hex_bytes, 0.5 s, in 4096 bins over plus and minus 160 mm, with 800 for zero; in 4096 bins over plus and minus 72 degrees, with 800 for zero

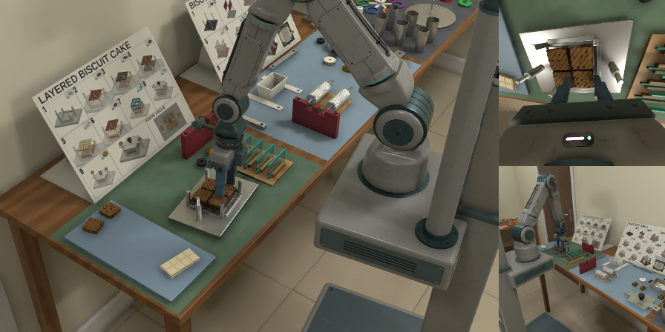R -48 1125 1267, -7 99 -13, 44 14 89, 45. Base. Camera 1982, 1 64 77, 100 -1 0

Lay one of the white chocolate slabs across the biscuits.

7FC80178B80080080096E800800800
